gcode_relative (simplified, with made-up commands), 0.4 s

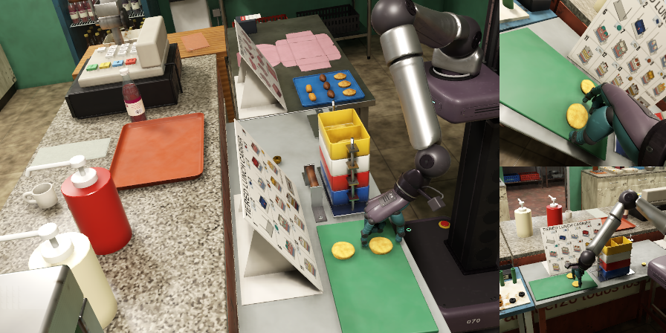R 407 436 35, 0 0 -100, 100 0 0, 46, tips 15 5 125, 15 88 126, 6 44 74, -10 40 66, -21 39 59. Base. Camera 688 1254 872, 1 -83 -56, -99 7 -13

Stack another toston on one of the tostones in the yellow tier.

G91 G1 X-0.8 Y0.0 Z-9.5 A0.0 B0.0 C0.0 S45.6
